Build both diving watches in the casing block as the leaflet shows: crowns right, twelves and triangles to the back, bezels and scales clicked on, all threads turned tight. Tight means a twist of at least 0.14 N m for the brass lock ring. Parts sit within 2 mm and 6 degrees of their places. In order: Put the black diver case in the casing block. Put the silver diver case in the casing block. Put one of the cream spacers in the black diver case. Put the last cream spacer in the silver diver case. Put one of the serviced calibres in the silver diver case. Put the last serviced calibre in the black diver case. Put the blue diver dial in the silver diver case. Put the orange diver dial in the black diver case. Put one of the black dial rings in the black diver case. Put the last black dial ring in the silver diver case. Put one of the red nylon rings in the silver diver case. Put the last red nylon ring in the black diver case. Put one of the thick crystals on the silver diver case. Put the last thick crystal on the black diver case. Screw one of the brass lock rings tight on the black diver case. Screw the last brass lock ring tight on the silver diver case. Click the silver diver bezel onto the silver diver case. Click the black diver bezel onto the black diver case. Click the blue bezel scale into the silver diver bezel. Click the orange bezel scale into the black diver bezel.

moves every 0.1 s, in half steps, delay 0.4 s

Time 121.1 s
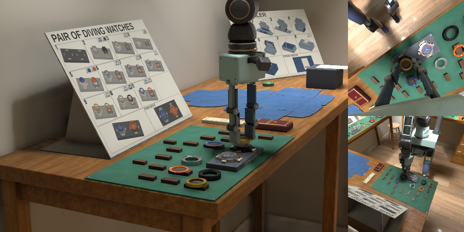C514 R534584567500600500425500434040e585446550

R501506502
R501512502
R501512502
R502508501
R502506501
R500506500
hold
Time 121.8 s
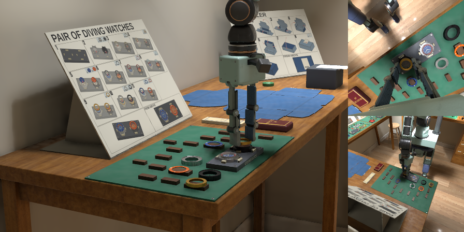C514 R534586567500600500425500434040e585447551

hold
R500502500500546500500
R500504500502592501500
R501504498502610499500
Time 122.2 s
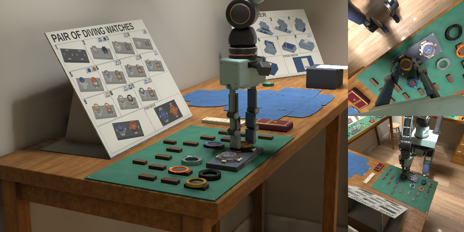C514 R535587567500600500425500434040e584447551

R501504498501610498500
R500502500501612498500
R501502498502612499500
R501502498502612499500e478504459
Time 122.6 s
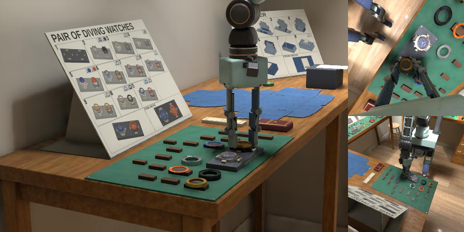C514 R534587567499600500404499472040e583447549

R500502500501612498500
R500502500500612500500
R500502500502610501500
R500502500502610499500
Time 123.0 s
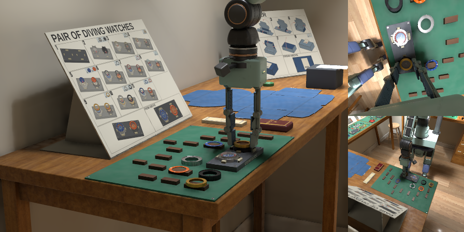C514 R534587567499600500415499553040e580447541

R498502499501610498500e478514459
R498502499500610500500
R498502501502612501500
R498502501502612501500
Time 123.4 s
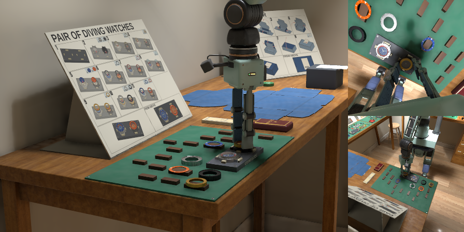C514 R534587567499600501483499599040e576447534

R498502501502610501500
R499502502502608501500e478520457
R499502502502610501500
R499500504502610499500
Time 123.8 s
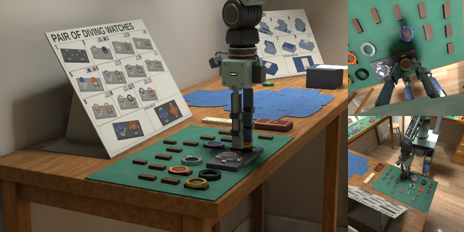C514 R534587567500600500562500578040e572450526

R499500504502612499500
R497500503502610501500
R499500504504610501500
R499500504502610501500e479530460
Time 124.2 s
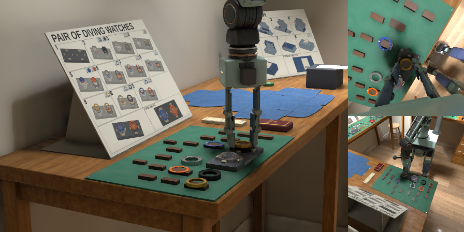C514 R534587567500600500600500507040e568453518

R498500506502612501500
R498500506504610501500
R498500506504610501500
R498500506504612501500
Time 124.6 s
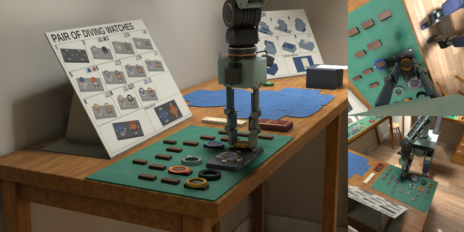C514 R534587567501600499572499431040e564458510

R498500506504610501500e486534465
R498500506504612501500
R498500506504604501500
R500500506502566501500
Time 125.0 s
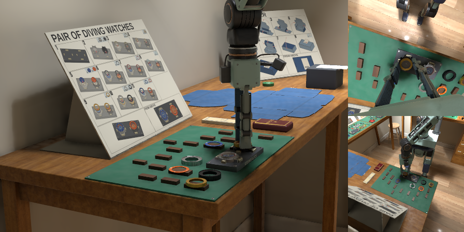C514 R534588567500600499497499400040e560465503

R500500506502524501500
hold
hold
R500500500500500500500
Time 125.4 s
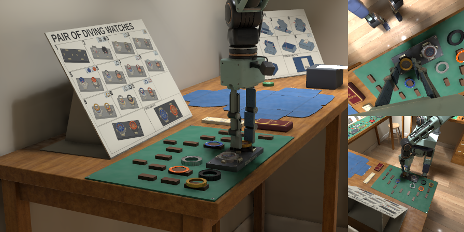C514 R534588566500600499428499430040e557471496

hold
hold
hold
R499500502500500500511
hold
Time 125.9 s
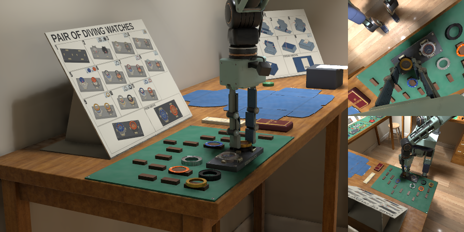C514 R534588566500600499425499434040e557472496

R500500500
hold
R500500500500492500500
R501500504502452501500
R500500506500410500500
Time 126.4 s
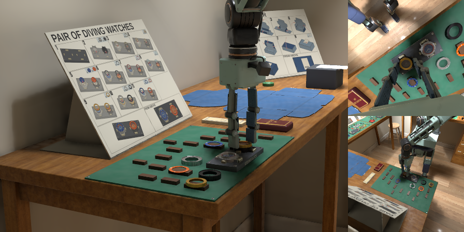C514 R534587567500600499425499434051e557472496

R501500504501392498500e509474527
R499500502500390500500
R499500498498390499500
R501500498498390499500e515472529
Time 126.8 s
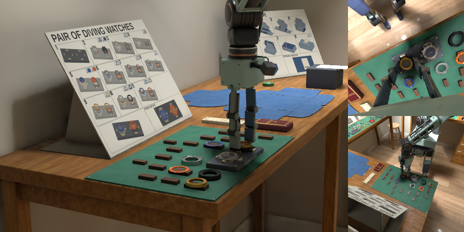C514 R534588567500600500443500418051e558470497

R500500500500388500500
R500500500500390500500
R498500499498390499500
R499500498499390498500
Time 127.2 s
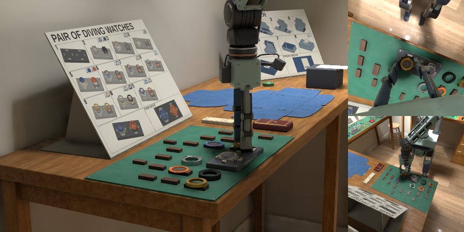C514 R534588567500600500522500403051e560464504

R501498498500390500500e517478531
R501498498500390500500
R500500500498388499500
R500500500498390499500
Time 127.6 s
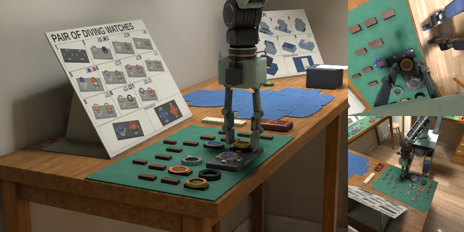C514 R534588567500600500588500452051e564458511

R501500498498392499500
R501500498498390499500
R501500498498390499500e517488531
R500500500500390500500
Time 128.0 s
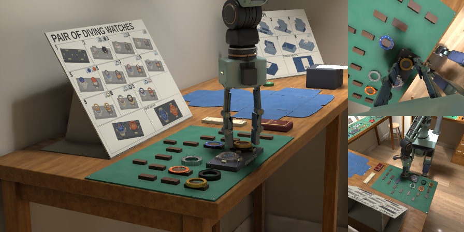C514 R534587567500600500594500533051e568453518

R502500499500390500500
R502500501498390499500
R500500500498390499500
R498500499498390499500
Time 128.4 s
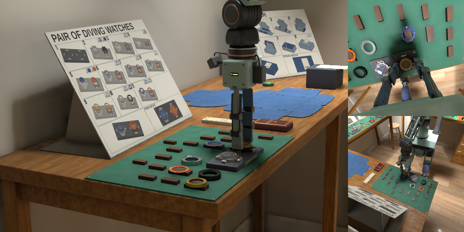C514 R534587567500600500539500592051e572450527

R501500498498390499500e515496531
R500500500498392501500
R500500500498392501500
R500500500500390500500
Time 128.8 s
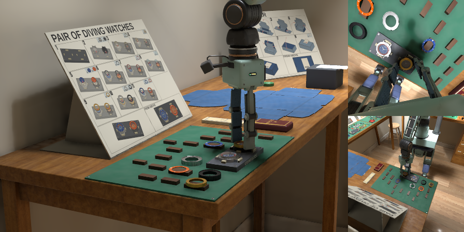C514 R534587567500600500457500590051e576448534

R500500500500390500500
R501500498498392501500e513500530
R500500500498390501500
R501500498498396499500
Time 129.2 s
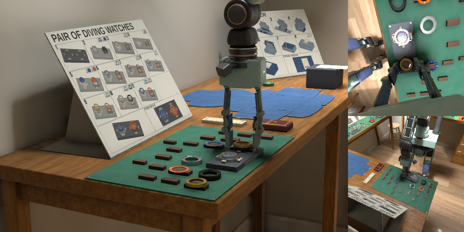C514 R534587567500600500404500528051e580447542

R500500500500436500500
hold
R501500498500498500500
hold
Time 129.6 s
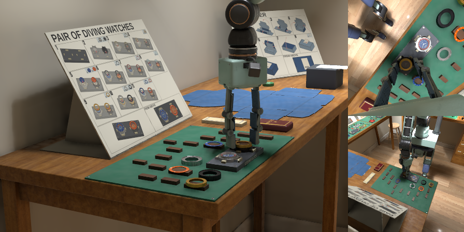C514 R534587567500600500414500448051e583447549

R500500500500500500483
hold
hold
hold
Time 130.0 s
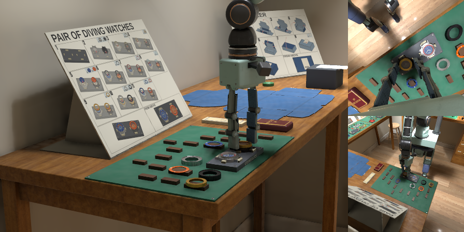C514 R534587567500600500425500433051e584447551

hold
hold
R498500499500508500493
R498500499500546500504
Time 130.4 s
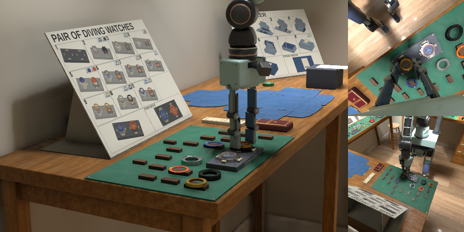C514 R535587567500600500425500434040e584447551

R500500500500588500500
R500500500502608501500
R499500502502610501500
R499500502502610499500
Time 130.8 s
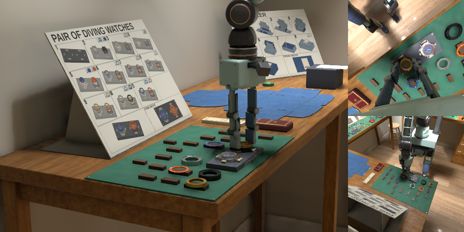C514 R534587567500600500421500439040e584447551

R499500502501610498500e479502460
R502500501502612501500
R502500501502610501500
R501500502501610498500
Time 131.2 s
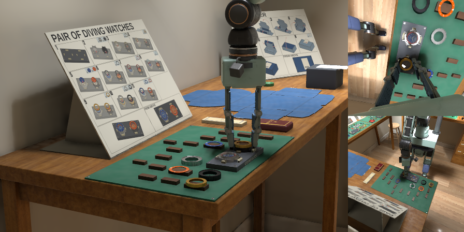C514 R534587567499600500401499514040e581447545

R501500502501610498500
R501500502502612499500
R501500502502610499500
R501500502502610499500
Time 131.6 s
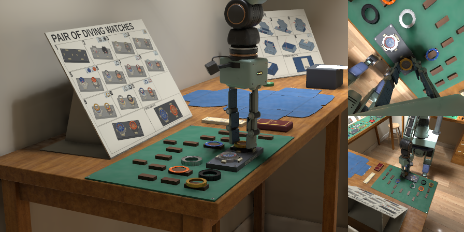C514 R534587567499600500444499583040e578447537

R502500501502610499500e480514458
R502500501502610499500
R502500501502608501500
R501500502502610501500
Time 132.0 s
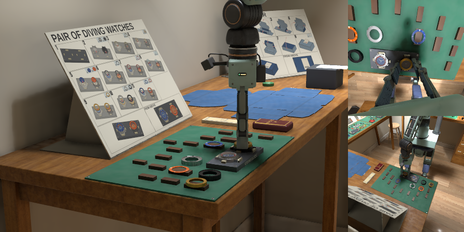C514 R534587567500600500525500597040e574448530

R501500502500610500500e478520457
R499500502500612500500
R500500500502610499500
R500498500502610499500
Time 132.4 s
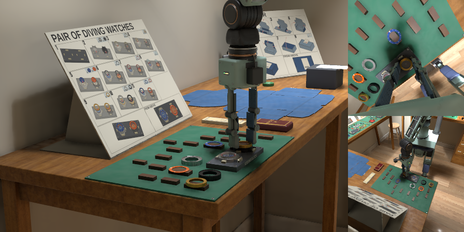C514 R534587567500600500588500547040e570451522

R499498502502610501500
R499500502502610501500
R499500502502610501500
R499500502502610501500e483532463
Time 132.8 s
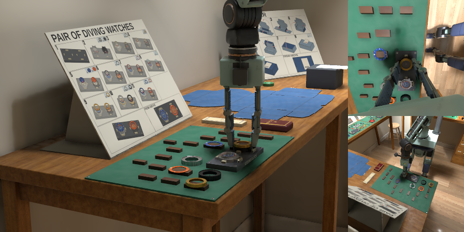C514 R534587567500600500594500465040e566456514

R497500503502612501500
R497500503504612501500
R497500503504610501500
R497500505504612501500e486534467
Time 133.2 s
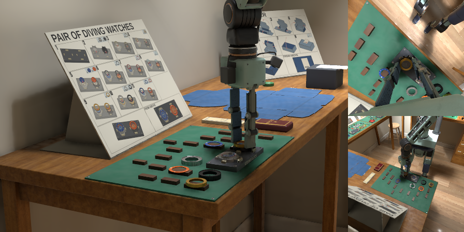C514 R535587567500600499538499407040e562461506

R497500505502604501500
R498500506502564501500
R498500506504522501500
hold
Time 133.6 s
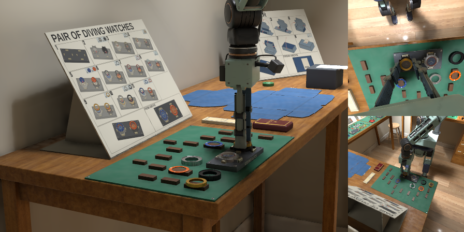C514 R535587566500600499456499410040e559468499

R498500506502500501500
R499500502500500500500
hold
hold
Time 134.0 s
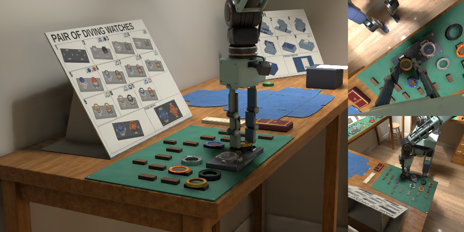C514 R535587566500600499425500434040e557472495

hold
hold
R500500500500500500500
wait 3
R500500500500500500511
hold
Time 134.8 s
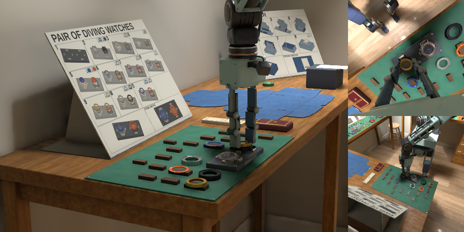C514 R534587566500600499424500435040e557472495

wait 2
R500500500502480501500
R499500504502438501500
R501502504500404500500e508474525
R499502504498392499500
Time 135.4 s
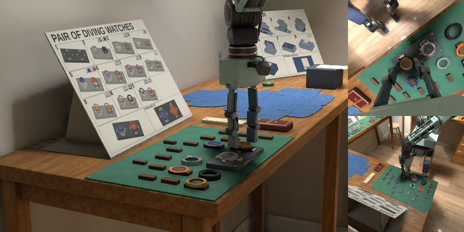C514 R534587566500600499424500435051e557472495

R500500500498390499500
R500498500498390499500
R500500500500390500500e515474529
R500500500500388500500
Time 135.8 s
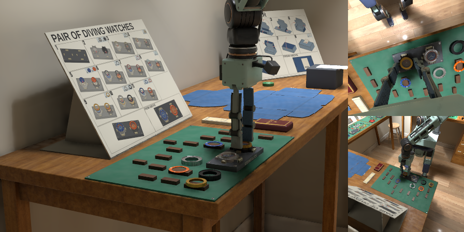C514 R534587567500600500458500409051e558468498

R501500498499388498500
R500500500498388499500
R500500500498392499500
R501500498500390500500e517478531
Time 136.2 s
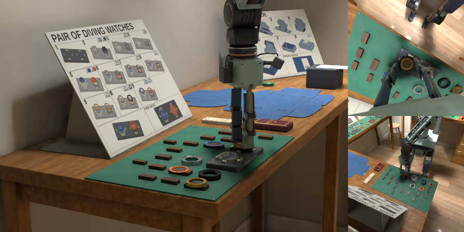C514 R534587567500600500538500408051e562462505

R501500498500388500500
R501500498498390499500
R500500500498390499500
R500500500498390499500
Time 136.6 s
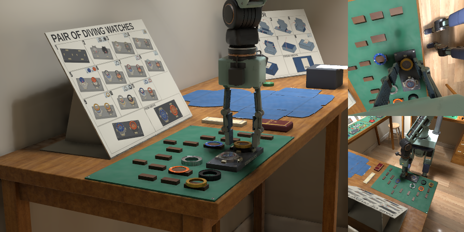C514 R534587567500600500594500467051e566456514

R500500500498390499500e516488533
R500500500498388499500
R501500498500390500500
R501500498498390499500
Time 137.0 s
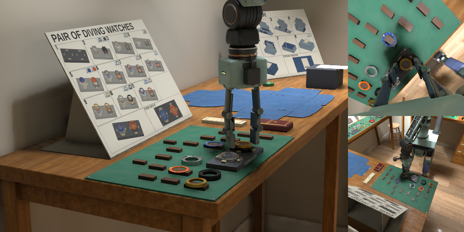C514 R534587567500600500588500548051e570451522

R500500500498392499500
R500500500498392499500
R501500498498390499500e515494531
R500500500498388501500
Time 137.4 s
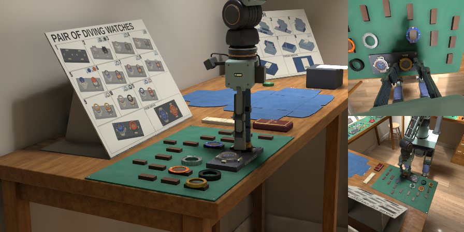C514 R534587567500600500522500598051e573449529

R500500500498390501500
R500500500499390502500
R501500498499390502500e513500528
R501500498498392499500
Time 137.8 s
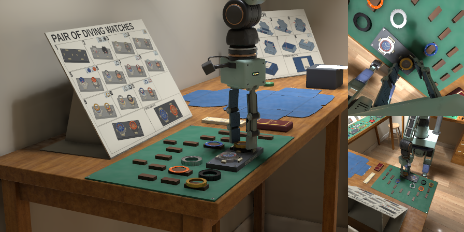C514 R534587567500600500443500582051e577447537

R500500500498390499500
R500500500499390502500
R501500498499408502500
R501500498500448500500
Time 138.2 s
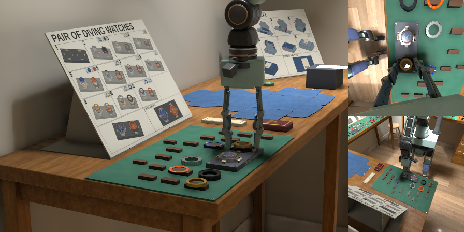C514 R534587567499600500401499513051e581447544

hold
hold
hold
R499500502500502500469
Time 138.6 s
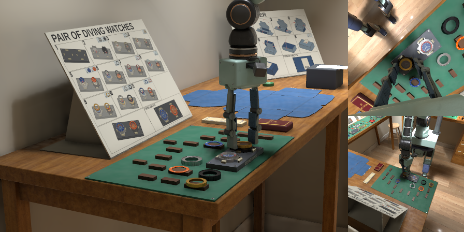C514 R534587567500600500421500439051e584447551

hold
hold
hold
hold
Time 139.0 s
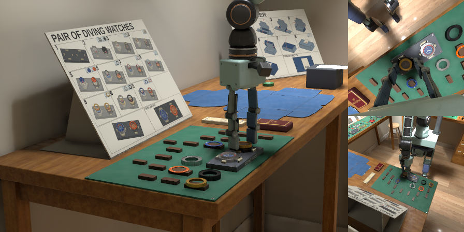C514 R534587567500600500425500434051e584447552

hold
R501500498500516500500
R501500498500560500500
R501500498500596500500
